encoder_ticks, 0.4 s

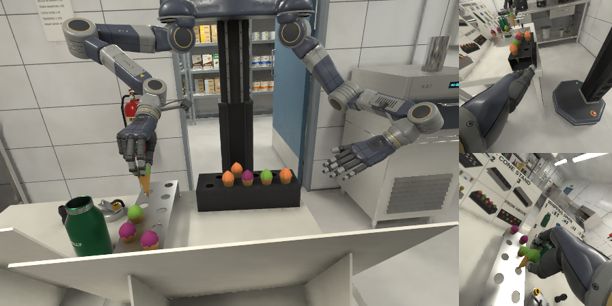R joints 64 89 -127 114 0 -54 110, 510 -282 161, 36 -6 -93, 92 -16 37, 27, tips 15 25 124, 24 66 125, 6 67 125, -10 41 59, -21 40 54. L joints 60 43 -55 57 75 -110 -77, 383 319 57, -44 -14 -89, -25 97 -3, 28, tips 55 -104 74, 27 -141 101, 5 -154 102, -17 -145 97, -40 -123 85. Torso joints 692. Base. Camera 1067 -94 434, -91 4 -40, 7 100 -4
2779,3062,607,3346,2045,1430,3300,27,15,25,124,24,66,125,6,67,125,-10,41,59,-21,40,54,2725,2538,1426,2693,2896,797,1172,28,55,-104,74,27,-141,101,5,-154,102,-17,-145,97,-40,-123,85,692,0,0,2048

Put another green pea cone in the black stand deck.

2698,3040,611,3448,2027,1327,3283,12,15,32,123,23,61,124,6,64,124,-10,42,58,-21,41,53,2728,2541,1417,2693,2903,801,1173,28,55,-104,74,27,-143,97,5,-153,102,-18,-145,97,-40,-123,85,692,0,0,2048
